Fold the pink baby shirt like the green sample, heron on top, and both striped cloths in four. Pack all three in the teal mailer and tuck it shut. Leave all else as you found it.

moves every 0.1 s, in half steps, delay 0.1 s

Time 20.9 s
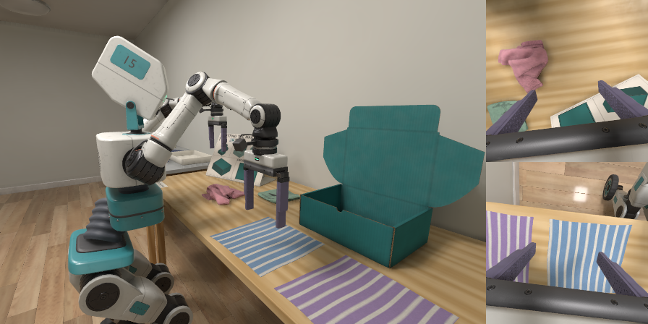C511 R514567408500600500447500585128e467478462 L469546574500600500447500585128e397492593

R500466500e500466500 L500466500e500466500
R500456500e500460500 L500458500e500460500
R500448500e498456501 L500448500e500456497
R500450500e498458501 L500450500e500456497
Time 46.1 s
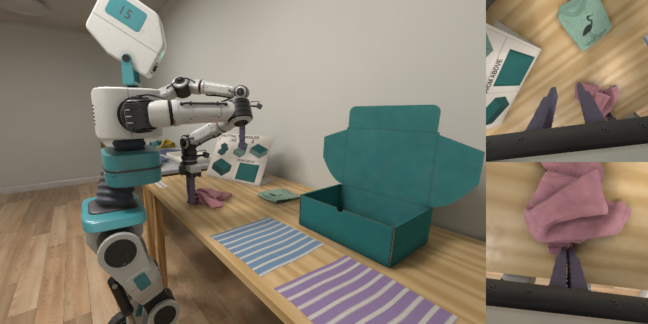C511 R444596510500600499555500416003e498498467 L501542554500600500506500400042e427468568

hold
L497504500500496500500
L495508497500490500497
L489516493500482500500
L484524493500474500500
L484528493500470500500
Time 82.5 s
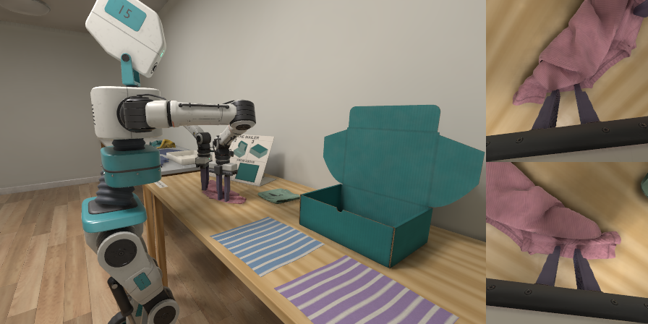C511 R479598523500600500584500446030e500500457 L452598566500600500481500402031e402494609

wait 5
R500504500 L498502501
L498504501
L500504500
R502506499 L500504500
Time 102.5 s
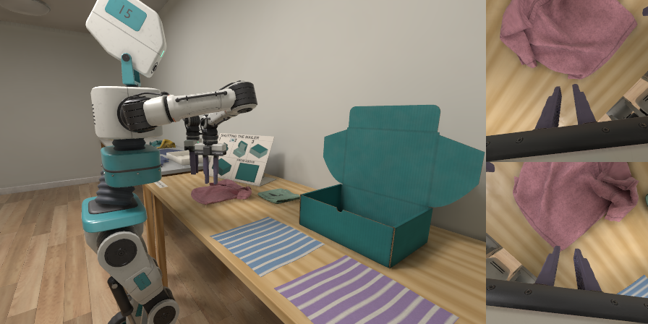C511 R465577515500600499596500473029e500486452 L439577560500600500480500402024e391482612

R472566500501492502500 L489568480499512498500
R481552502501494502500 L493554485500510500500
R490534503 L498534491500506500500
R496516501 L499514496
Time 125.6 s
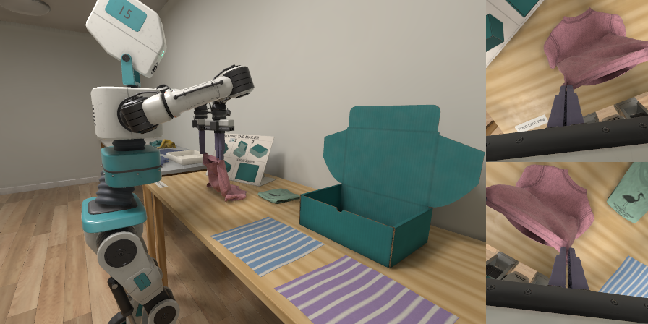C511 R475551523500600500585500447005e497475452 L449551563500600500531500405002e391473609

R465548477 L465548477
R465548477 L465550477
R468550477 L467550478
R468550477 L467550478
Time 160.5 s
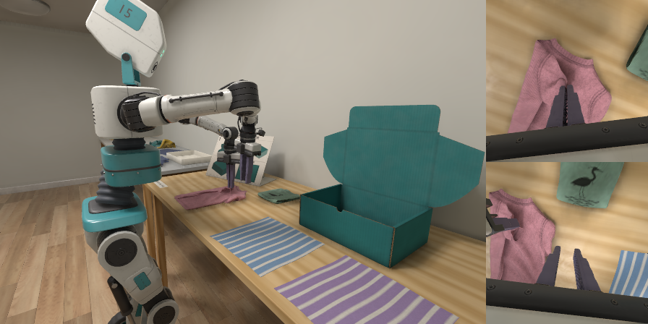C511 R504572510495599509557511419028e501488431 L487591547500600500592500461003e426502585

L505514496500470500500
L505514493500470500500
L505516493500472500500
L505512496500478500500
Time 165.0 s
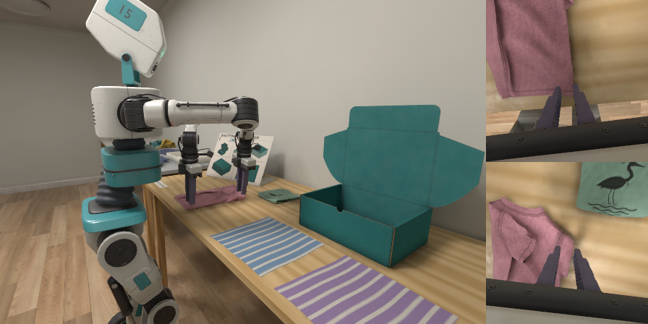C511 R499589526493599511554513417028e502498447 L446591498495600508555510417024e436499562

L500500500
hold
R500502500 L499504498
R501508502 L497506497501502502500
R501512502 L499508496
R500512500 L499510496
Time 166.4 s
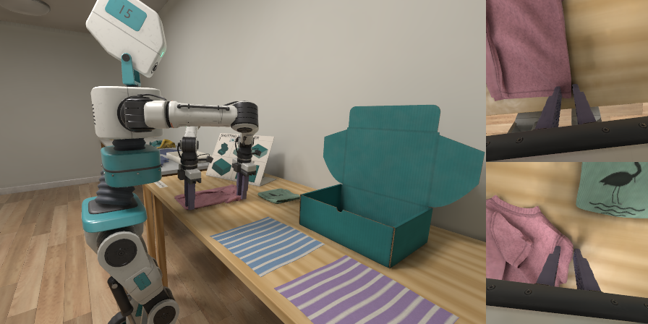C511 R499596526492599511554513417028e502502448 L445596497494599509554511417024e437502560

R501510502 L500512500
R501512502e499500506 L500512500
R500512500 L500510500
R500496500 L500500500
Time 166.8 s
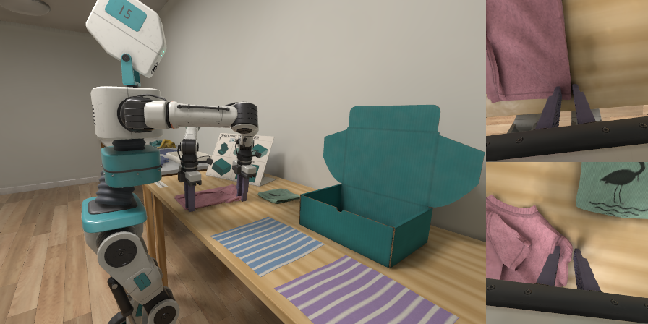C511 R500598526493599511554513417028e502502449 L445598497495599509554510417024e437504560

hold
hold
hold
hold
hold
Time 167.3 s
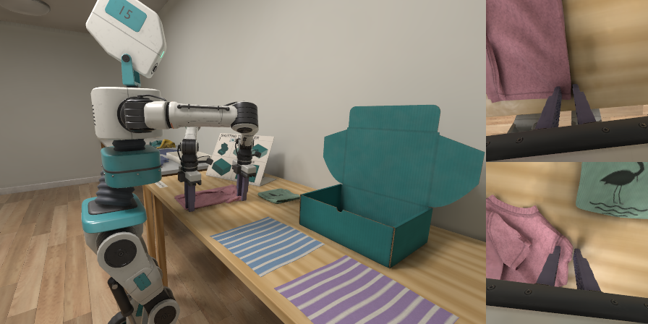C511 R500597526493599511554513417028e502502449 L445598497494599509554511417024e437504560

R500502500
R500504500 L500502500
R500506500
R498508501
R498510501
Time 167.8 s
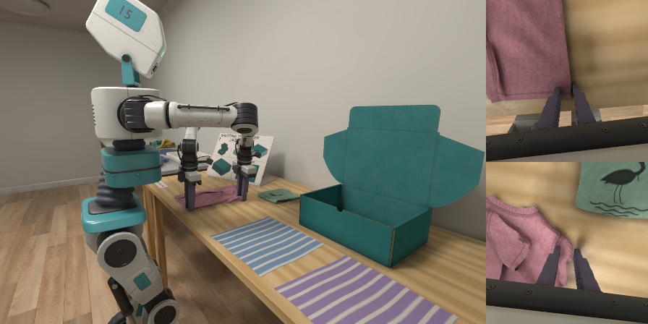C511 R499598526493599511554513417028e502502449 L445598497495599509554511417024e437504560

L500504500
R498508501501500502495 L500504500498500501496
L498502501
R498506504503500500491 L497502503500500500492
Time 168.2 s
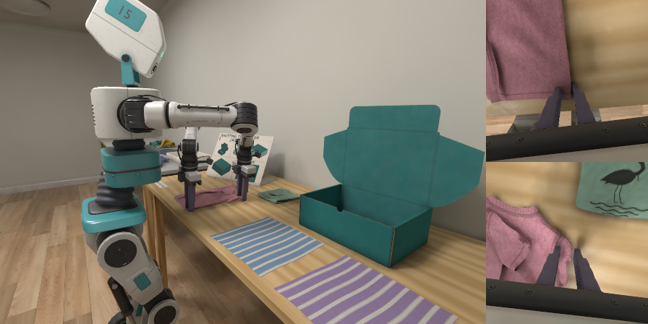C511 R499598526493599511554513417028e502502449 L445598497494599508554510417024e437504560

R497506505 L498502504
R495504507501500502486 L497502505501500502489
R494504508 L498502504
R494504508501498502482 L498502504500500500496
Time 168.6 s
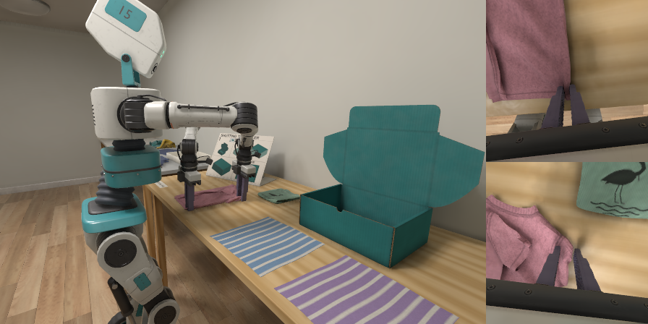C511 R499598526493599511554513417029e502502450 L445598497494599509554511417012e437504560

R495504509 L498500507
R498502504503500500495 L498502507500500500497
R498502504 L498502504
R497504503 L498502504
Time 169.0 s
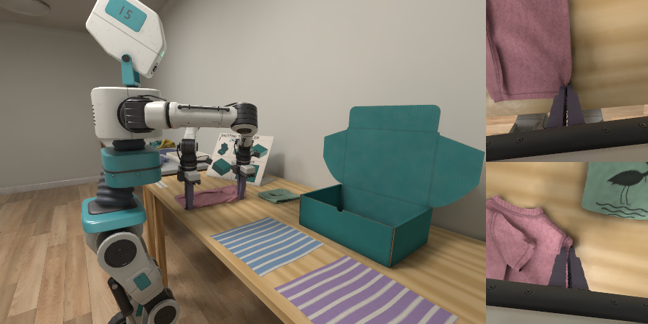C511 R498598528492599512554514417005e502503451 L444598498494599509554511417004e437503561

R498504504 L498502504
R498504504 L498502504
L500502503500500500490
R498506501
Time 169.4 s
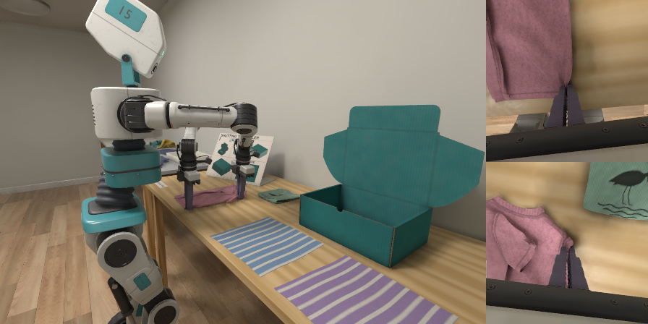C511 R498598529492599512554514417005e502503451 L444598499494599509554511417003e436503562

hold
L498504501
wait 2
R500500500496500498500 L500500503497500500500
R498494501495500497500 L500498503493500498500
R498484504491500495500 L498494504488500492500
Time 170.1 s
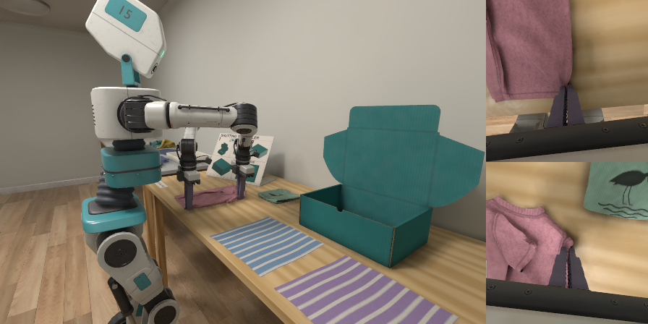C511 R498598529493599511554513417005e501502453 L444598499495600508554509416003e436503564

R497474505488500492500 L497488503484500490500
R495474507485500491500 L495486504483500488500
R496478508485500491500 L497486505483500488500
R495482509488500492500 L496488508483500488500
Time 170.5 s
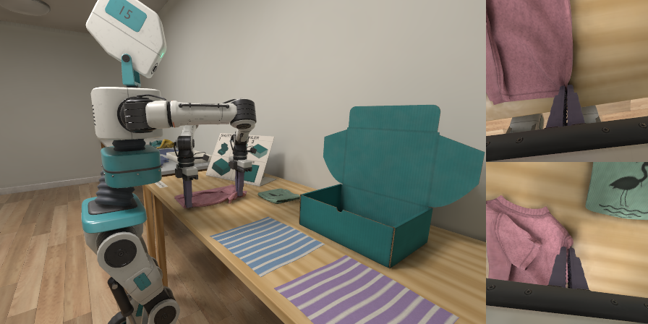C511 R497593530499600501555502416004e500498461 L443595500503600496554495416003e432501574

R493482511488502492500 L494490508481500490500
R492486512488500492500 L492490509481500490500
R489490514488500492500 L493490511481500487500
R490492516488500492500 L493492511481500487500
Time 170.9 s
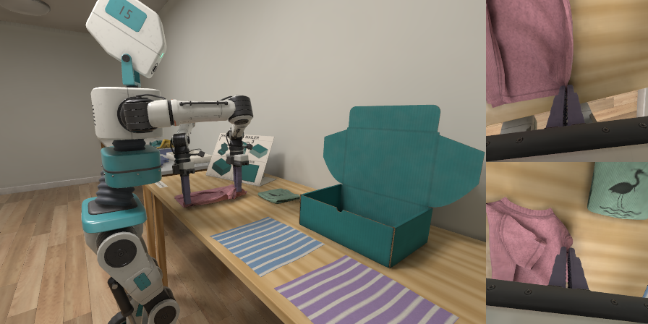C511 R495589533505600492554491417004e497495469 L442593502511598481553478418003e425502586

R490492516488500492500 L493494511483500488500e461506550
R490496513487500490500 L493498511483500488500e458510547
R490502513487500490500 L492500509483500488500
R490504516487500490500 L490502510481500490500
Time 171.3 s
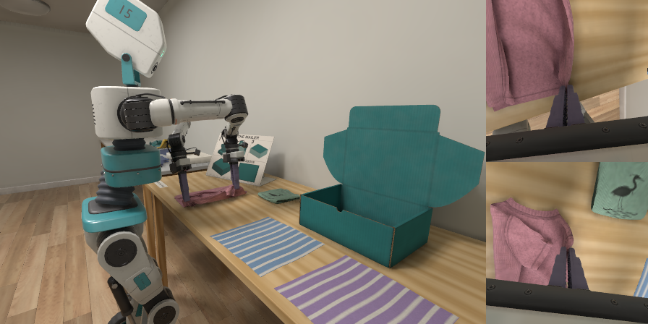C511 R493588536511598482553479418004e491495480 L440592504520593468550462422003e416505597

R490504516485500491500 L492504512481500490500
R489506514484500490500 L493504511481500487500
R490508513486500489500 L493504511481500487500
R491510515487500490500 L492506512481500487500
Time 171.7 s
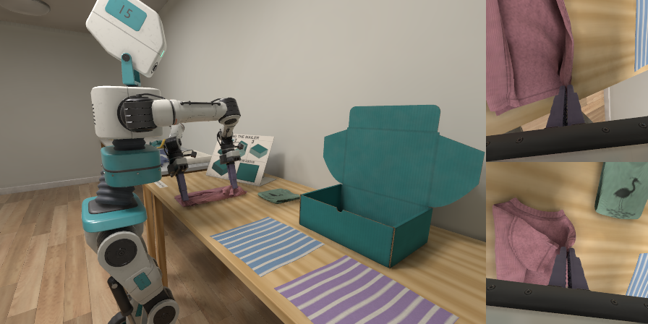C511 R491589539518594471551466421004e483498491 L438592507528585455546447429003e402512607

R493512514488498492500 L492508512483500488500
R492518512491498492500 L492510512483500488500e421540526
R492518512491500492500 L493512511483500488500e418542520
R494516508493500495500 L495510509487498490500e436532511
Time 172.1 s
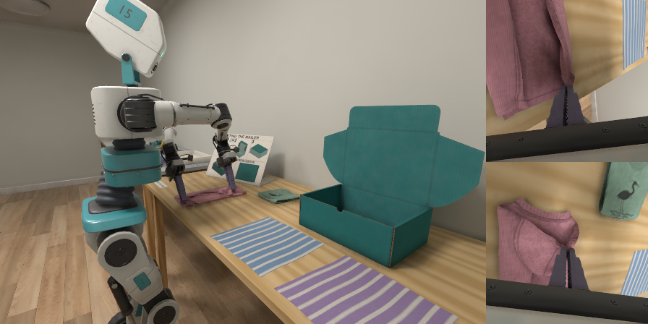C511 R489593542524590463549456425004e475504499 L437594509535575444541434437003e386520614

R497510505497500497500 L497506505492500494500e461518506
R500506500499500498500 L500504503
R500502500
hold
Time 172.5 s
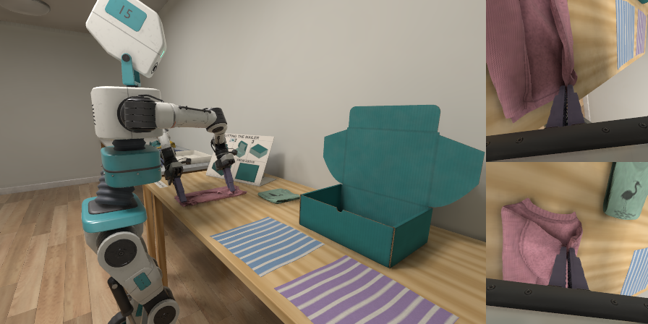C511 R488594543526588460548453426004e473506501 L436596510538571440538429440003e380522615

hold
R502498499500500500503 L502498499500498500510
R503498497500500500508 L500496497500498500507e493510498
R503496497 L502494496e493510498
R502496496500500500505 L502496496500500500511
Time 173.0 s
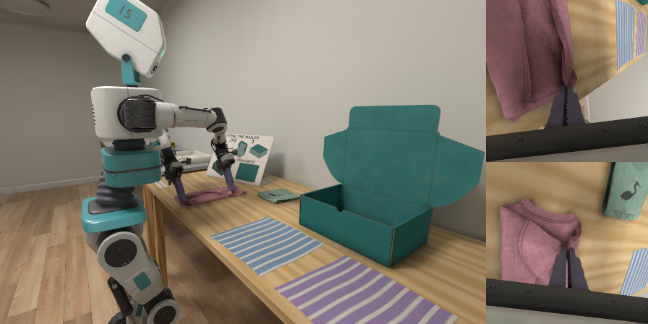C511 R489594543526588460548453426012e473505501 L436595510539571441539429441011e380523614

R502496496 L502496499500500500500
L500496497
hold
hold
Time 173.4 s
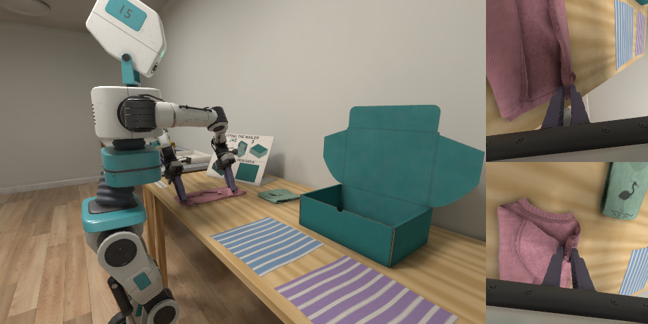C511 R489593542526588460548453426017e474504500 L436594509539571441539429441014e380523614

hold
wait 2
R495492507501500502500 L495494509501500502500
R491482515504500505500 L488488520504500502500
R488468517508500506500 L478476533509500505500
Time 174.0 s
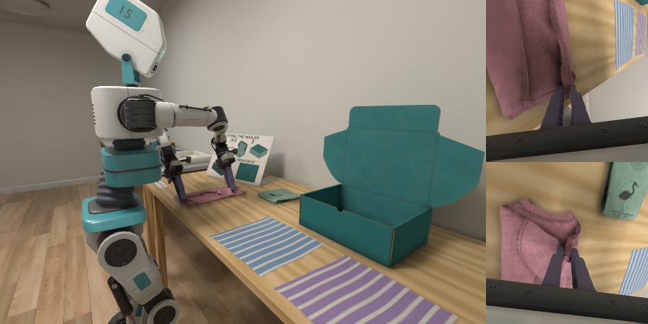C511 R488591544524589462549454426017e474503500 L435593512538572442539431440014e378521615

R490460513512498508505 L473464546513500510505e490430519
R497458503514490514500 L477456555519502513500
R501462492515484519500 L483454561523502515500
R505464483516480520500 L488454561527502517500
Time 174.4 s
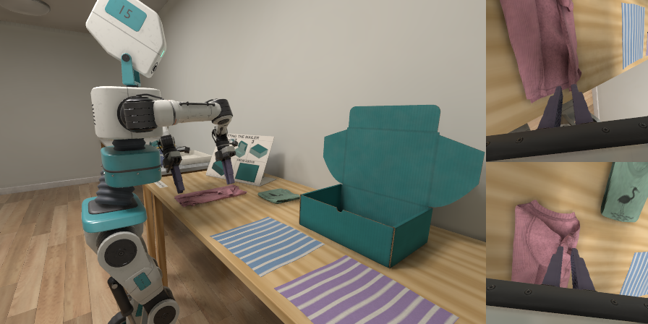C511 R487584545519594471556465425018e479497496 L431585522533580450544441432019e377509618

R505466481518478519506 L494454562527504517509
R504472479517478517500 L499458562527504517500
R504480479514480517500 L504464561525502515500
R503490482511484514500 L510474559523504515500e515446490
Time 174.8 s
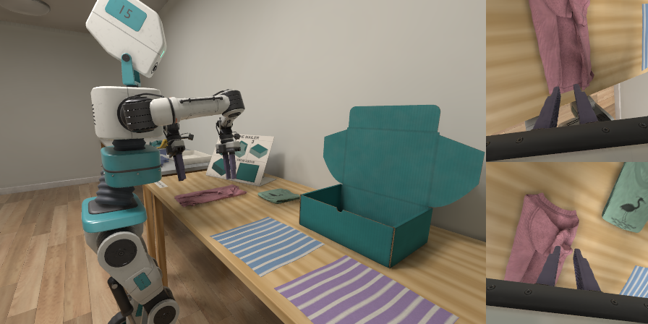C511 R488576540508599488573485433028e492490477 L430574537521593469548463421028e377489618

R502494483510486510500 L515482560521506514500
R502498483508488506500 L522486562521504514500
R500498484506488508500 L529486561520504512500
R499496483506490508500 L538488565520506512500
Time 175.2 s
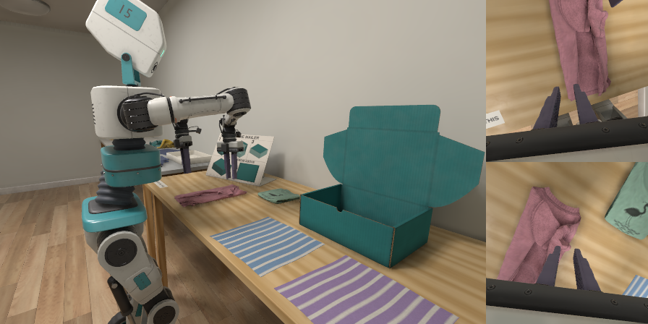C511 R488575537503600495580495440028e497489468 L435571550510598484548481414028e382481616

R498498481507490505500 L543490568519508510500
R499498483505490503500 L547492567518508509500
R497498484504492505500 L550494565516506510500e539486481
R497500490503496503500 L542498548512504508500
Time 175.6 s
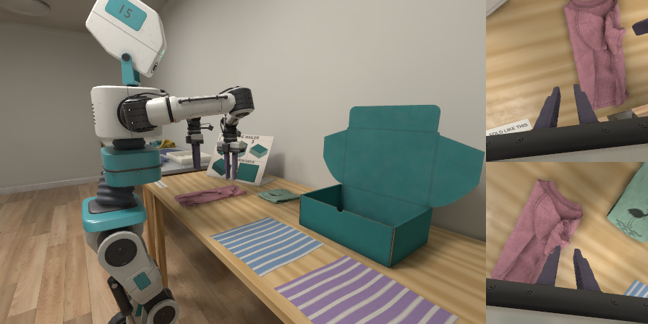C511 R487575533500600500584500446028e499490461 L446569565502600496544496410028e389478612

R499500493500498500500 L527498530508504504500
R499500496 L511500514
hold
hold
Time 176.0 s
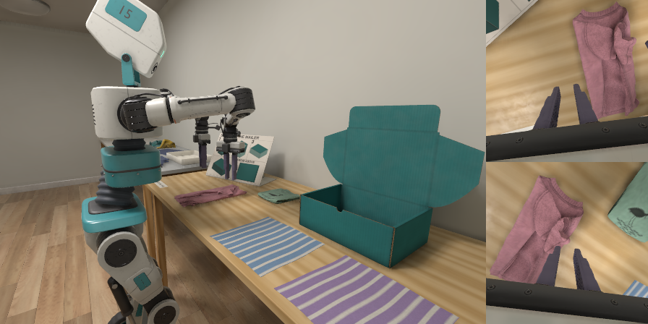C511 R487575532500600500585500447028e499490460 L449569569500600500542500409028e392478611

hold
R500500500500496500500
R500500500500490500500
R501500502500482500500 L500500503
R501502502500474500505
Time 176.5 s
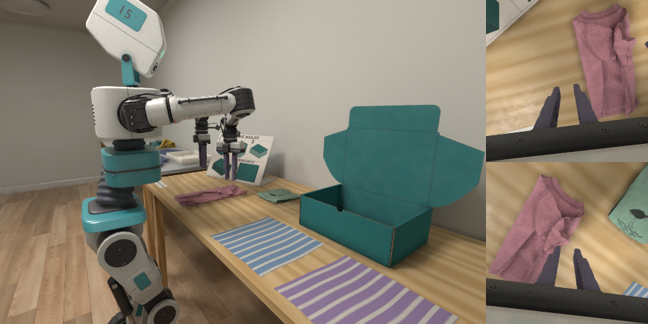C511 R487575532500600500587500451028e499490460 L449569569500600500543500409028e391478611

R501504502500472500500 L501500504
R500504500500472500500 L501500507
R500506500500472500500 L499500508500498500500
R501508502500472500500e500500500 L500500510
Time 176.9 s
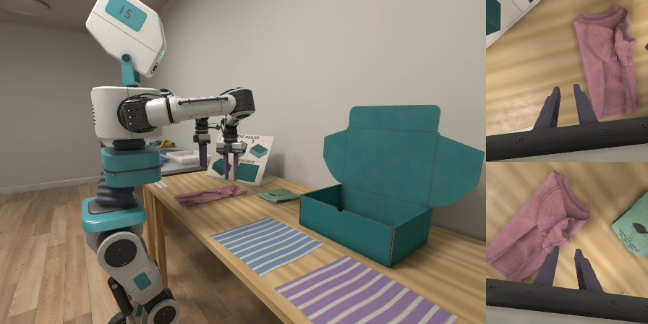C511 R487576532500600500596500471033e499491460 L450569570500600500543500410028e391478611

R501508502500472500500e500502503 L502500512
R501508502500472500500e500504503 L500500513500498500500
R501510502500472500500e500506503 L499500514
R500512500500472500500e500506503 L500500516500498500500
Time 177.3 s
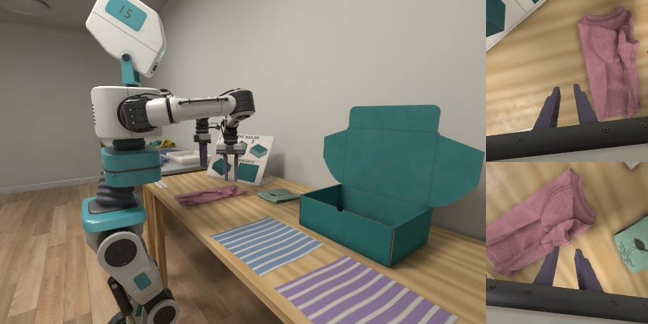C511 R488578532500600500600500493033e499492461 L450569573500600500544500410028e389478612

R498512501500472500500 L500500516
R500510503500472500500 L500500516502498499500
R501512502500472500500 L501500517502496499500
R501512502501472502505 L501500517500496500500
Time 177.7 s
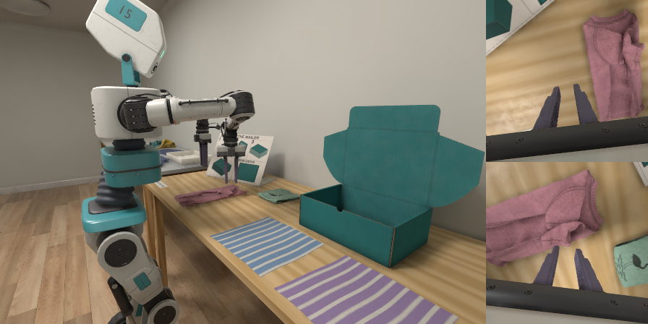C511 R488580533500600500599500515033e499493461 L450569576501600500545500411028e387479613

R498514501501470502500 L500500518500496500500
R500514503502470499500 L501500520501496502500
R500516503502468499500 L502500524500492500500
R500520503500466500500 L503500529500490500500
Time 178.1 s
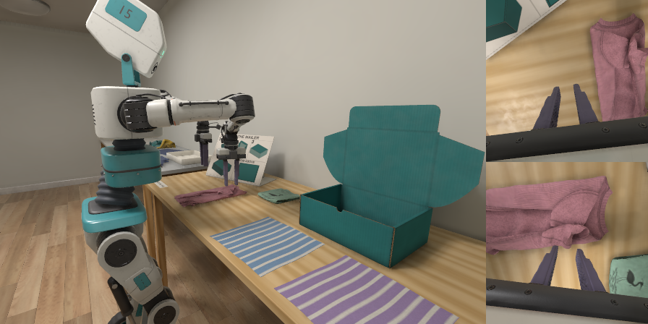C511 R488583533500600501593500537038e499496461 L450569581500600500549500413028e386479614

R500526503500472500500 L503500532500490500500
R500530503500480500500 L503500532500492500500
R500536500500490500500 L503500529
R499540498500496500500 L503500523500498500500
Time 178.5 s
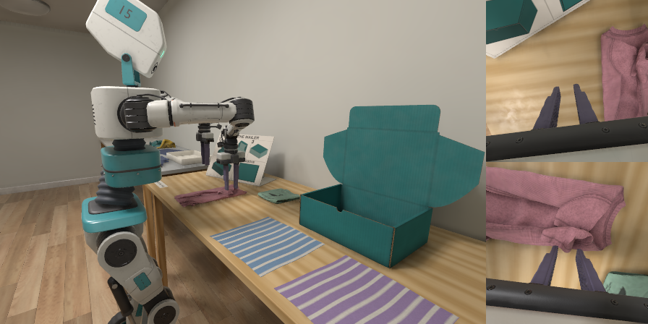C511 R488589534500600500584500554038e499500463 L451569588500600500554500416028e383480615

R500532500 L504500517
R500520503 L503500510
R498510501
hold
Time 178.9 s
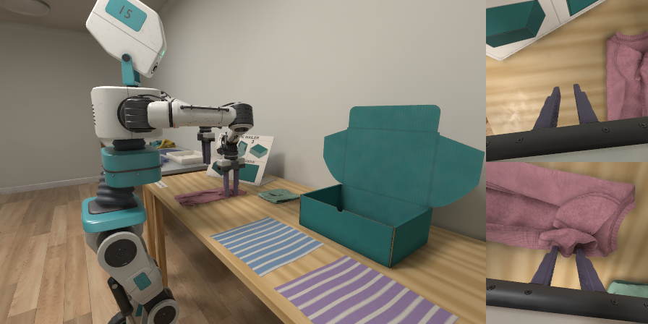C511 R487596534499600500584500555038e499503464 L452569591500600500555500416028e383481615

hold
R502500499
hold
hold
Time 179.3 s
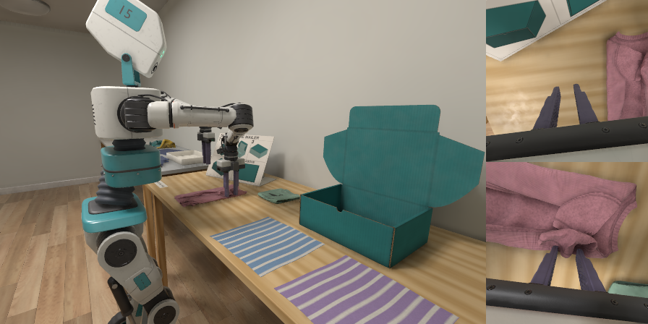C511 R487596533500600500584500555038e499503463 L451569591500600500555500416028e383481615

hold
R500500500500500500462
hold
hold
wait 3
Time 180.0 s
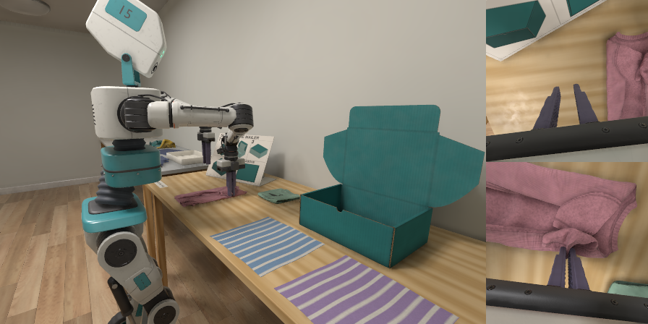C511 R487596533499600500584500555003e499503463 L452569591500600500555500416028e383481615

hold
hold
R500496503500504500500
R498490504500510500500
R496482508500520500500
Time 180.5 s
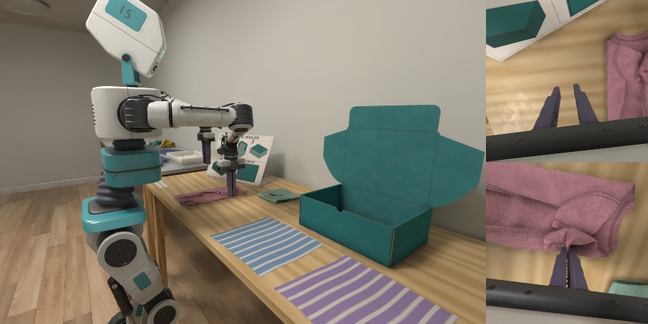C511 R487595534499600500586500552003e499502464 L452569591500600500555500416028e383481615

R495476509499528498500
R493474511499530498500
R493478511500530500500
R496484511500532500500
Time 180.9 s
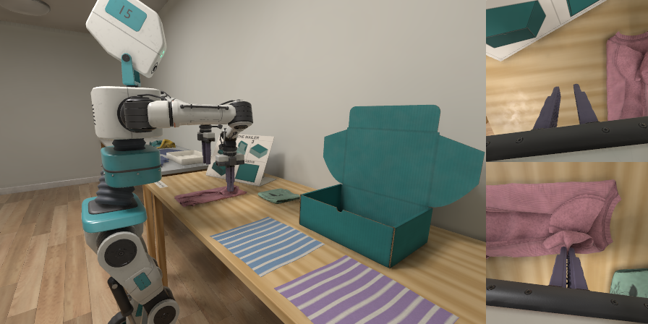C511 R486590536500600500594500534003e498500465 L451569591500600500555500416028e383481615

R495486512500532500500
R493488511500530500500e494488515
R493492511500530500500
R495494512500532500500
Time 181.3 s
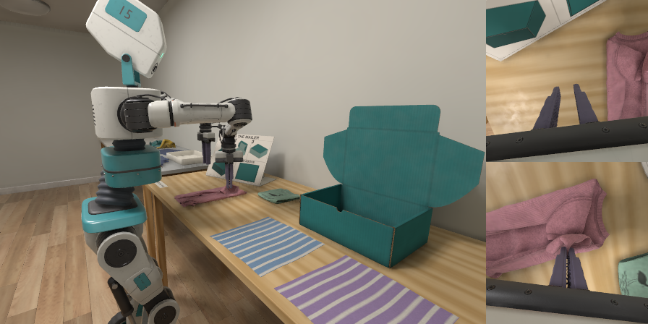C511 R485587539500600500600500508003e497498468 L451569591500600500555500416028e383481615

R495492512500532500500
R495492509500532500500
R495494509500530500500
R495496512500530500500
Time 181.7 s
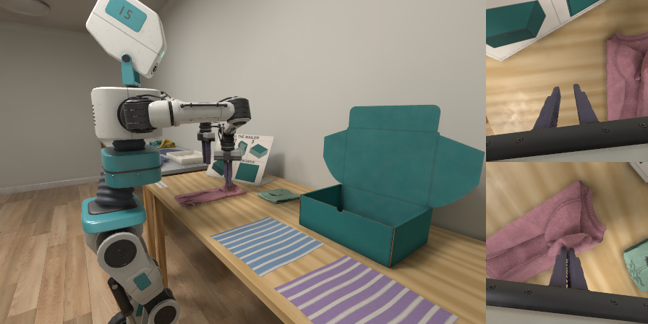C511 R484586541500600500599500484003e496497470 L452569591500600500555500416028e383481615

R495496512502532499500
R493494511502532499500
R493496511500530500500
R493498511500530500500
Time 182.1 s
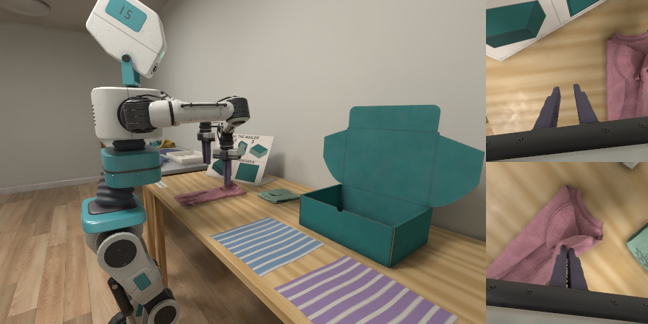C511 R482584544500600500592500461003e495497473 L451569591500600500555500416028e383481615

R493498511500530500500
R495498509500532500500
R495500509500532500500
R493500511500530500500
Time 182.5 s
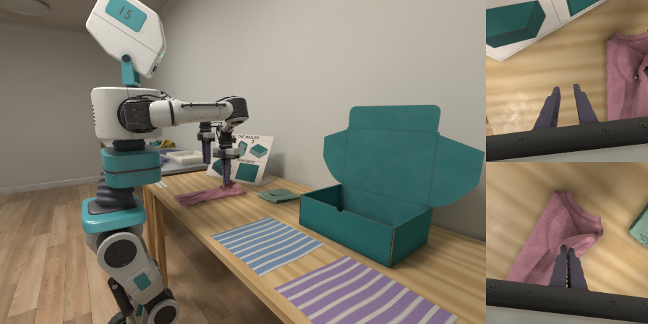C511 R481584546500600500580500440003e494497475 L452569591500600500555500416028e383481615

R493502511500530500500
R493502511500530500500
R493504511500532500500
R493504511500532500500
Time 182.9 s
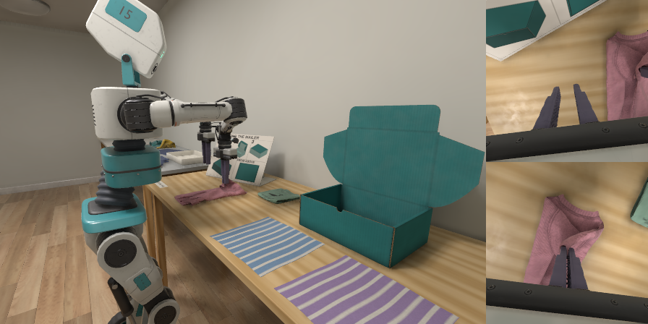C511 R480585548500600499566500425003e493497477 L452569591500600500555500416028e383481615

R495504509502530499500
R495506509502530499500
R493506511500530500500
R493506511500532500500
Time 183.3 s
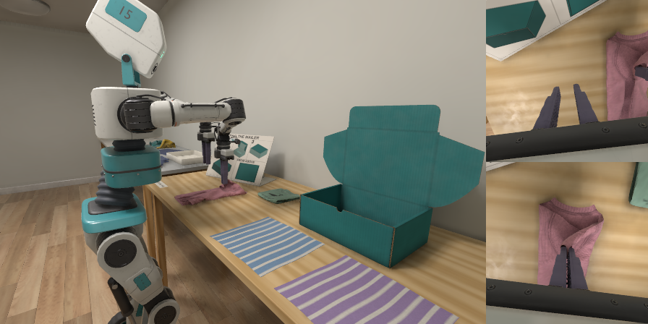C511 R478586551500600500544500410003e492498480 L452569591500600500555500416028e383481615

R495508509500532500500
R496508508500530500500
R494508508500530500500
R494510508500532500500
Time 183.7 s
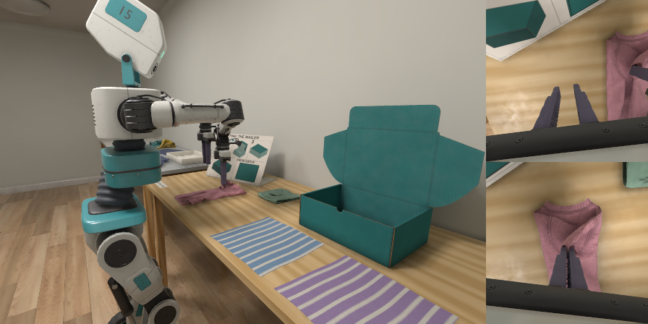C511 R477588553500600500521500402003e490499482 L452569591500600500555500416028e383481615

R496512508500532500500
R496514508500530500500
R494516508502530499500
R494518508502530499500
